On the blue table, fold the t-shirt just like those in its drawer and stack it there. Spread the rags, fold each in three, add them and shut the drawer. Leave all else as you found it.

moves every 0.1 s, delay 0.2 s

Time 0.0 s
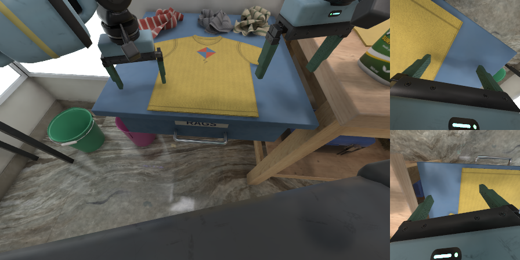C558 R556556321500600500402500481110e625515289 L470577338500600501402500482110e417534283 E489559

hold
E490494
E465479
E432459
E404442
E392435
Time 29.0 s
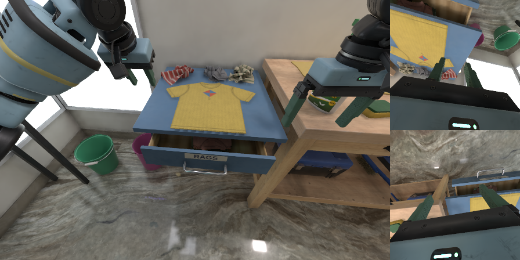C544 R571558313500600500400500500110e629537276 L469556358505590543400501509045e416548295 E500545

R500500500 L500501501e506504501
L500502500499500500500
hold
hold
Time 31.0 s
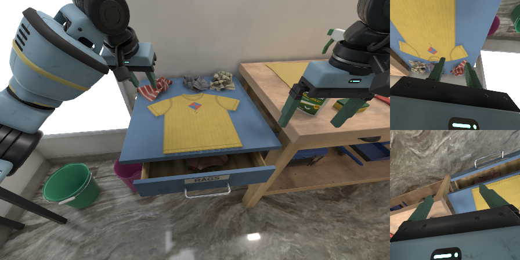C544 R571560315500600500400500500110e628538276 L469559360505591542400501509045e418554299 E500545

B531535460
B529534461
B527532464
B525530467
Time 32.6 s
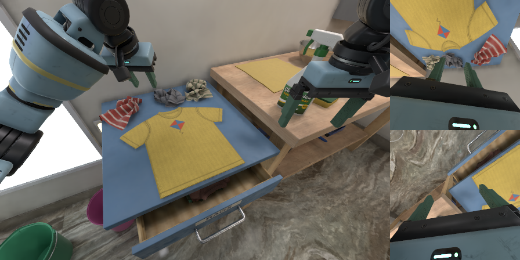C544 R571560315500600500400500500110e629538277 L469559360505591542400501509045e418554296 E500545

hold
hold
E500507
E500520
E500531
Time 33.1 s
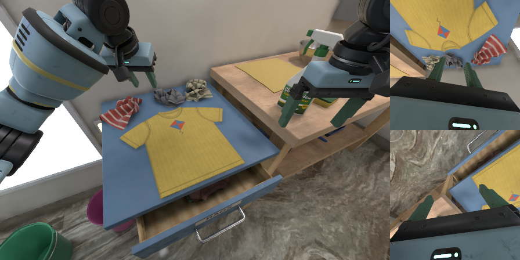C544 R571560315500600500400500500110e629538276 L469559360505591542400501509045e418554296 E500545

E500527
hold
hold
hold
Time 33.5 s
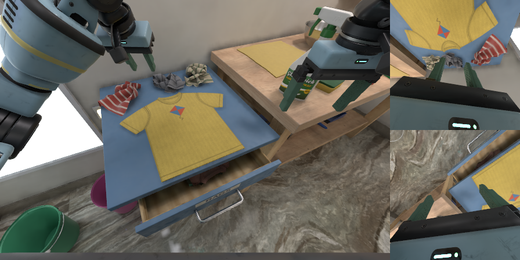C550 R572558316500600500400500500110e629537277 L469557361505591542400501509045e418552297 E500551

hold
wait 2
R489502498500499500496e495495504 L497501500500498500500
R476505495500497500488e492489506 L493503499499497500500e493497498
R464508492500495500500e487482510 L488506499498495500500e487495496
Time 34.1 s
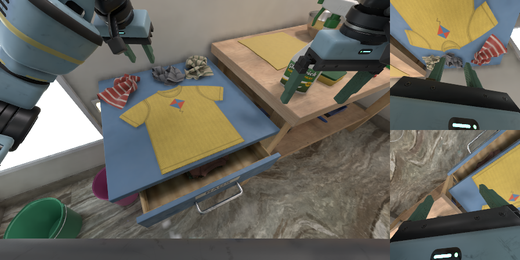C551 R572558316500600500400500500110e629536277 L469557361505591542400501509045e418551297 E500552

R456510491500495500493e482478512 L484509499498493500497e484494495
R453511491501495500500e478476513 L484510499499493500500e484494494
R454514491500494501492e475485516 L484514498498493500500e483495493
R456516491500494501500e472496519 L485515498498493500500e484496493
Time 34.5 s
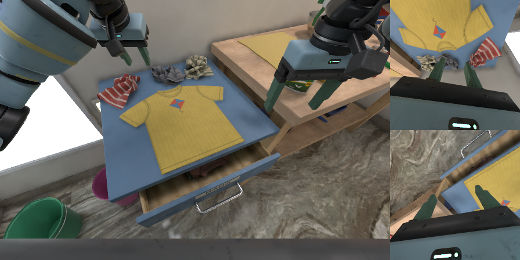C551 R558561313501600500400501494091e623529281 L465559361502591541400501502042e414549296 E500552

R457518492500494500492e470503520 L485516499498493500500e485497493
R457519493500494500500e468505519 L485518499498493500500e487502493
R457520493500494501493e466505518 L485520499498493500497
R458520494500494501500 L485521499498493500497
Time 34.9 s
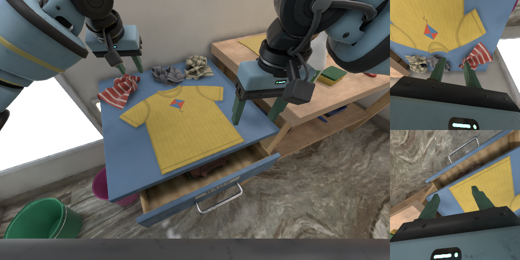C551 R536569309501600500401501484075e607526291 L457566360497592538400501490042e406548293 E500552

R460521494500495501492 L485521499498493500500
R461522495500495500500 L484523498498493500500
R461523495500494500492 L485523499498493500500
R461524495501494501500 L486525499497493499500
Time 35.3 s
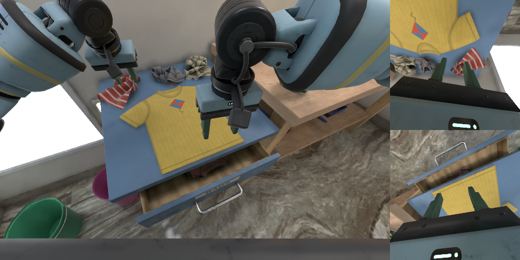C551 R518578307500600500403500476060e592530298 L451576360493594535402500480039e402553290 E500552

R463526496501494501492 L486528499496493499497
R464528497500495500500 L485531498495494499500
R465531497500495500493 L485534498495494498500
R466533498500494501500 L486537499495493498500
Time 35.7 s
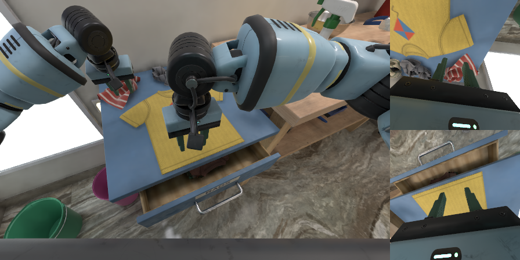C551 R502589305500600500405500468044e577537302 L445587359491595529405500470036e400558288 E500552

R468533499500495501496 L486537499495493498500
R475527499501496500500 L489530499496495499500
R483519499501497500500 L492521499498497499500e497505497
R491509500e492502499 L497511499499498500500
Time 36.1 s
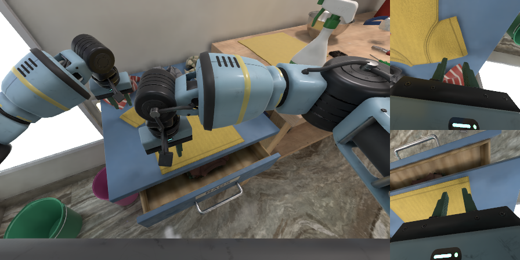C551 R488603304500600499408500461033e563544302 L438603359491597521408500461036e399564285 E500552

hold
R501500500
hold
hold
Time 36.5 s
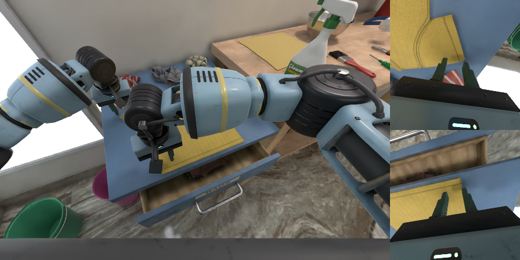C551 R485607304500600500409500459033e561545301 L437607359491598519409500459036e399565285 E500552

R500501501 L501501500
R501503501 L501503500
R502506501 L502506500
R502507501 L503507500
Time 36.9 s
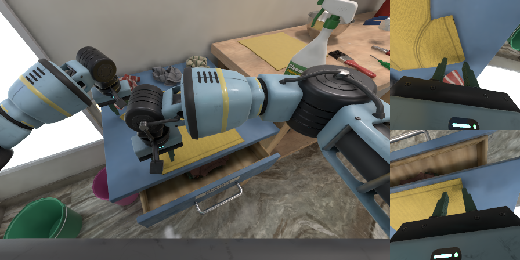C551 R485607304500600500409500459033e562545301 L437607359491598519409500459036e399565285 E500552

R501506501 L503506500
R501504500 L502504501
R501502500
hold
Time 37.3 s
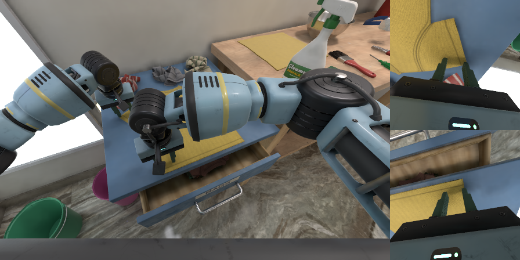C551 R485610304500600500409500459033e562546301 L438610359491598519409500459036e400566285 E500552

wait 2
L500501500
L500503500
L500504500
L500505499
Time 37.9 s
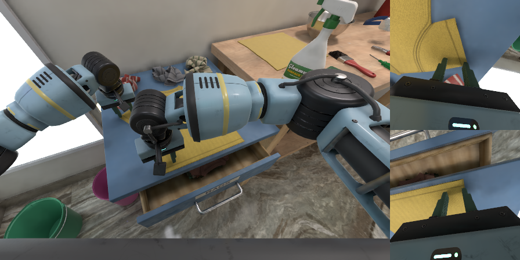C551 R486610304500600500409500459033e562547301 L439610359491598519409500459036e400566285 E500552

L500505499500500500497
L500500500
hold
hold
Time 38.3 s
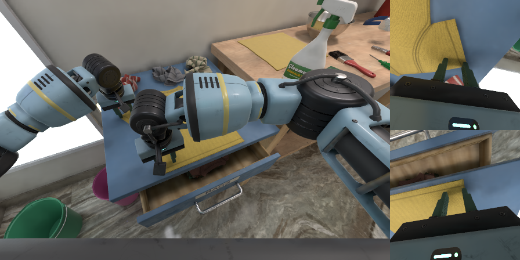C551 R486610304500600500409500459033e562547302 L439611359491598520409500459034e400567285 E500552

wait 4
L500501500
L499502500
L499503500
L500503500500500500495
hold
hold
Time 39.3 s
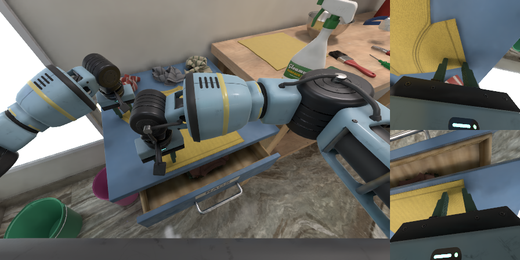C551 R486610304500600500409500459033e562547302 L438611359491598519409500459034e400567285 E500552

hold
L499504500499500500496
hold
L500503500500500500495
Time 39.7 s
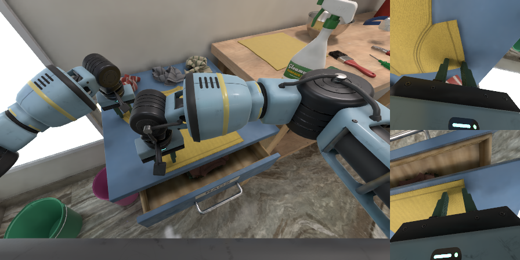C551 R486610304500600500409500459033e562547302 L438611359491598519409500459025e400567285 E500552

hold
L500504500500500500496
hold
L500503500500500500494
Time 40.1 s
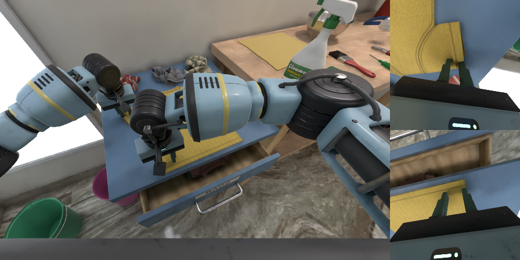C551 R486610304500600500409500459033e562547302 L438611359491598519409500459017e400567285 E500552

hold
L500504500500500499497
hold
L500504500499500500497
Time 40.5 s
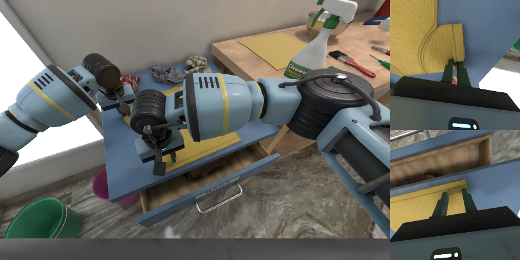C551 R486610304500600500409500459033e562547302 L438611359491598519409500459007e400567285 E500552

hold
L500503500
hold
hold
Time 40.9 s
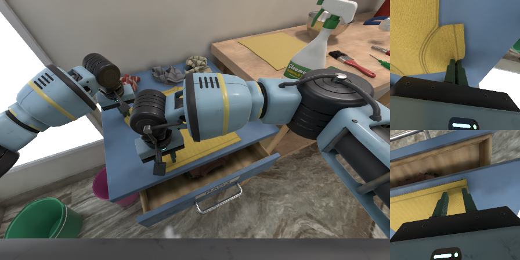C551 R486610304500600500409500459033e562547302 L438611359491598519409500459003e400567285 E500552

L500504500500500500490
hold
hold
hold
L500503500
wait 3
L500504500
hold
hold
R498501500
R497501499
R496501499
R496501499
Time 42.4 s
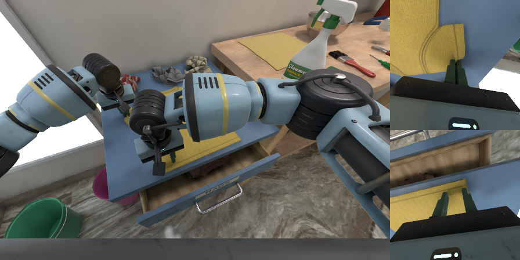C551 R485610304500600500409500459033e561547302 L438611359491598519409500459003e400567285 E500552

hold
hold
hold
R500502500
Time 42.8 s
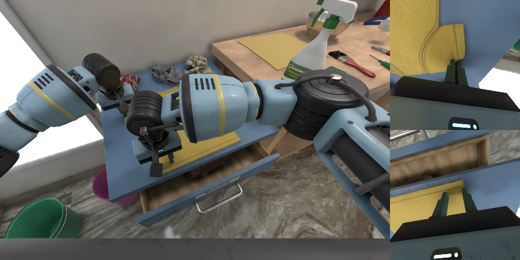C551 R484610304500600500409500459033e560547301 L438611359491598519409500459003e400567285 E500552

R500504500
R500505500
R500506501
R500506501
R499506500
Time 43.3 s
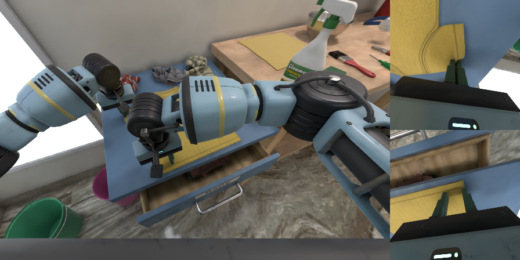C551 R484612304500600500409500459033e561548301 L438611359491598519409500459003e400567285 E500552

R499506500
R500500500 L500500501
hold
L500501500
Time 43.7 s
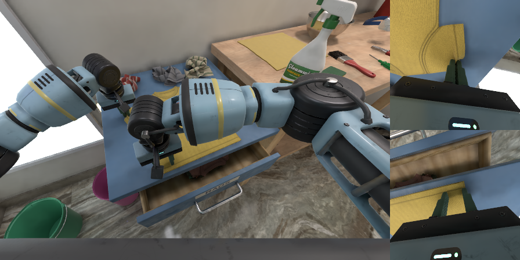C551 R484613304500600501409500459033e560548301 L438611359491598519409500459003e400567285 E500552

hold
hold
hold
hold
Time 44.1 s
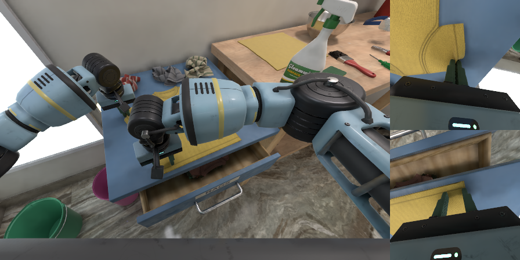C551 R484613304500600500409500459033e560548301 L438611359491598519409500459003e400567285 E500552

R499502500
hold
R500502500
R500503500499500500494
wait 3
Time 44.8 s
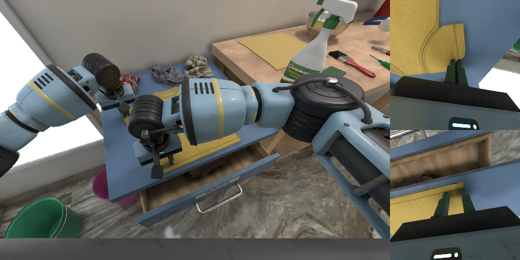C551 R484613304500600500409500459027e560548301 L438611359491598519409500459003e400567285 E500552

R499503500500500500496
hold
hold
hold
R500503500500500501496
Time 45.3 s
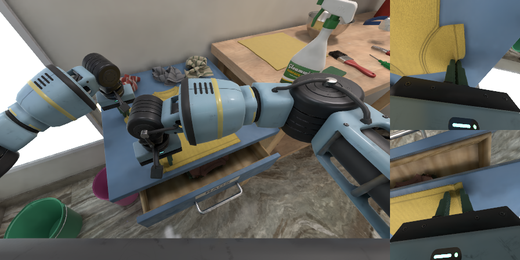C551 R484613304501600500409501459023e560548301 L438611359491598519409500459003e400567285 E500552

hold
R500502500
hold
R500503500500500500495
hold
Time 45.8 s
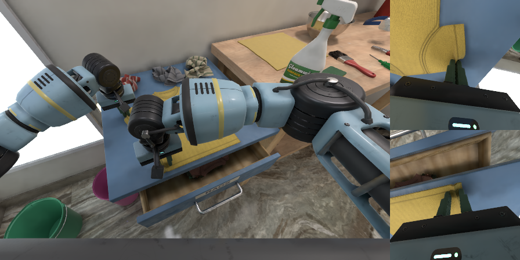C551 R484613304500600500409500459020e560548301 L438611359491598519409500459003e400567285 E500552

hold
hold
R499503500499500500496
hold
hold
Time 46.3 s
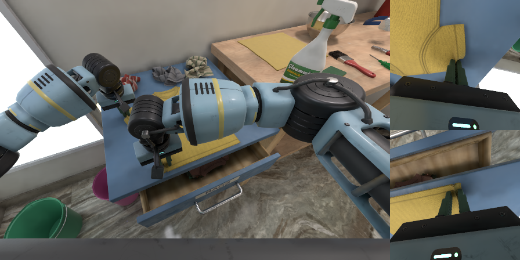C551 R484613304500600500409500459012e560548301 L438611359491598519409500459003e400567285 E500552

hold
R500503500500500500497
R500502500500500500505
R500503500500500500490
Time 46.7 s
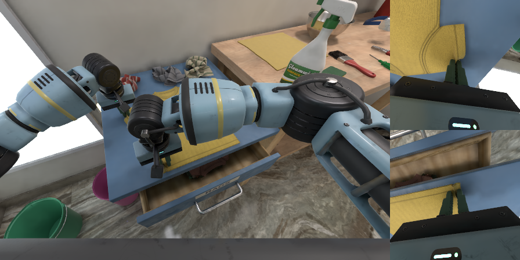C551 R484613304500600500409500459008e560549301 L438611359491598519409500459003e400567285 E500552

hold
R500503500500500500503
hold
R500502500
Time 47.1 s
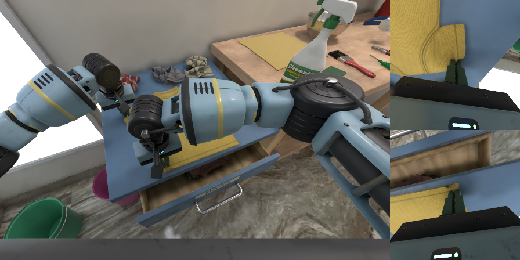C551 R484613304500600500409500459005e560548301 L438611359491598519409500459003e400567285 E500552

hold
R500503500
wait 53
R500500500 L500496501
R501496500500500501500 L501491501501500500500
R501492500 L502484501502500501500
R502488500500500502500 L503481501502500501500
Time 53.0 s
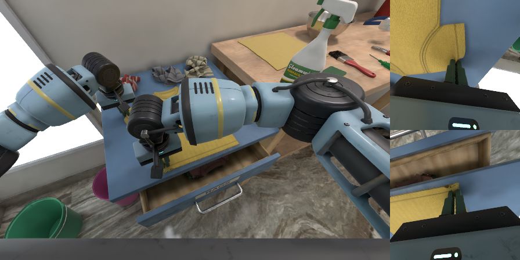C551 R484612304500600500409500459005e560548301 L439610359491598519409500459003e400567285 E500552

R502487500 L503479501502500501500
R502487500500500501500 L503479501502500501500
R501487500500499501500 L503479501502500501500
R501487500501499502500 L503479502502500501500
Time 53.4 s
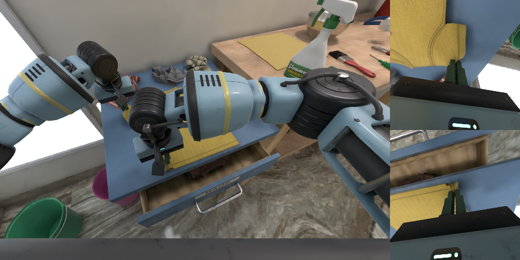C551 R485607304498600500409498459005e563546302 L440601359490597522409500459003e400563286 E500552

R502487500 L503480501502500501500
R502487500500500501500 L503480501502500501500
R502487500500500501500 L502479501502500501500
R501487500500500502500 L502480501502500501500
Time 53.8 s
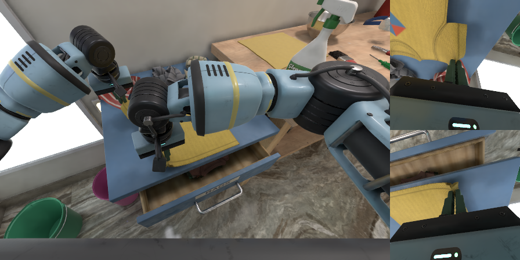C551 R485602304496600501409497458005e564544302 L441593360489596525409500459003e401561287 E500552

R501487500 L503479501502500501500e500489502
R502487500500500501500 L503479501502500501500e501488503
R502488500500500501500 L502479501502500501500e501488503
R502488500500500502500 L502481501502500501500
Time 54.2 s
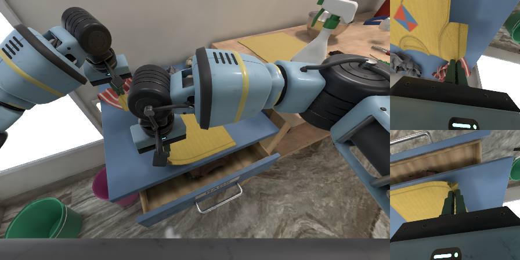C551 R486596304493600501409495458005e567540302 L442583360487595529409500459003e401555289 E500552

R501490500 L502485501502500501500
R501493500 L502489501
R500497500
L500498500
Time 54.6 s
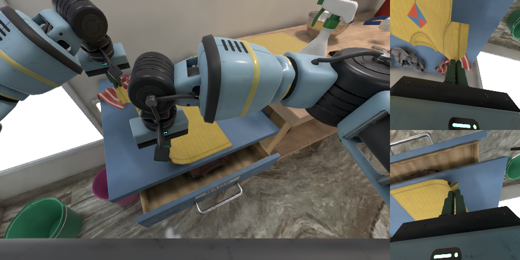C551 R487591304492600501409493458005e568539302 L443577360486594531409500459003e402553290 E500552

hold
hold
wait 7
R500494500500500501500 L502494500501500501500
R500488499499500502500 L504487500503500501500
